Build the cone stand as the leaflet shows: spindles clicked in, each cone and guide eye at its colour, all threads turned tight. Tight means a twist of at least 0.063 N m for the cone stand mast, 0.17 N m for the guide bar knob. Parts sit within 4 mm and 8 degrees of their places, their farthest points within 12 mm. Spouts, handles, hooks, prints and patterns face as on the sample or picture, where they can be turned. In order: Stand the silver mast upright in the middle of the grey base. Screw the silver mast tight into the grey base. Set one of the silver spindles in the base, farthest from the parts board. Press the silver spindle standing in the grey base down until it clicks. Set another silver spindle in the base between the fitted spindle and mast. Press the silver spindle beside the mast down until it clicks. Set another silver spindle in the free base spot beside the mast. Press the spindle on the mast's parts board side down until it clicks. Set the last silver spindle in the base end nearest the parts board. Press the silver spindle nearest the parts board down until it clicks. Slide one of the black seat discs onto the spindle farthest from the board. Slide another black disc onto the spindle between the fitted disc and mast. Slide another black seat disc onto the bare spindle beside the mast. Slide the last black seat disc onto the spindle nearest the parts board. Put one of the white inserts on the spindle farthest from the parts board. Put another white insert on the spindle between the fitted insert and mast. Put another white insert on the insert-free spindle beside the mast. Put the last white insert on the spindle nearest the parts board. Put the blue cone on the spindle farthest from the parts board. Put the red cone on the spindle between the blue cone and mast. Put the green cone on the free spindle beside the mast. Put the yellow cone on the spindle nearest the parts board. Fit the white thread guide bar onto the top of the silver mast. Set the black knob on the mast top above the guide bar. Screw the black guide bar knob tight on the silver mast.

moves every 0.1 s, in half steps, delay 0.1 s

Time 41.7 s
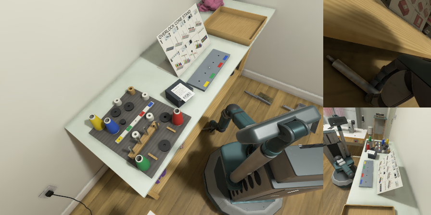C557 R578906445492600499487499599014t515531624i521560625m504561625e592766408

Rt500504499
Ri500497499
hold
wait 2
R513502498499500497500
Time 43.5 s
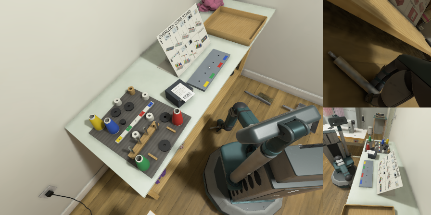C557 R598906447504600500487500599016t515530624i521561625m504561625e604765410

Rt500496500
Rm500503500
hold
hold
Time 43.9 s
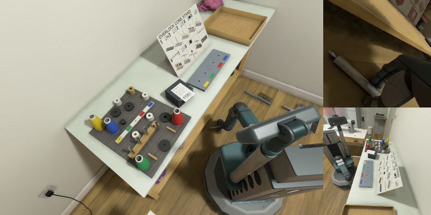C557 R598906447504600500487500599029t515525624i521568625m504569625e604765410

hold
hold
R498500499
R488498498501500503500
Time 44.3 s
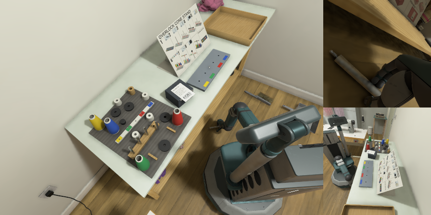C557 R598906447504600500487500599029t515525624i521569625m504569625e604765410

R476496496501500504500
R461496495500500506500
R451498494499500508500
R446500492499500508500
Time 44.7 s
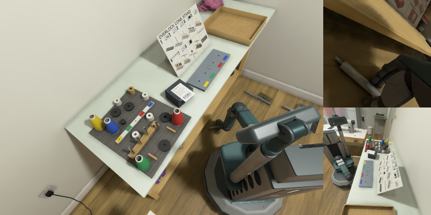C557 R593905446501600500487500599029t515525624i521569625m504569625e601765410

R449500493499500508500
R460500495497500508500
R470500494
R484500497
